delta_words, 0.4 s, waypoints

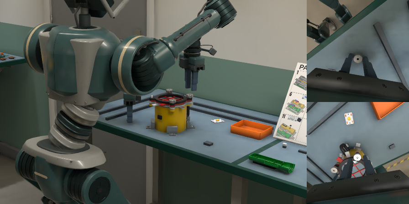R 148 490 1905, 0 100 0, 49 0 -87, 32. L -90 642 1970, 0 100 0, -2 0 100, 31. Base. Camera 659, 0 28 96, 100 -1 0

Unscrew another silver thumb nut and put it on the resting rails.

R left 3 down 11 away 1 cw 52 L right 0 tipaway 0 B500500500
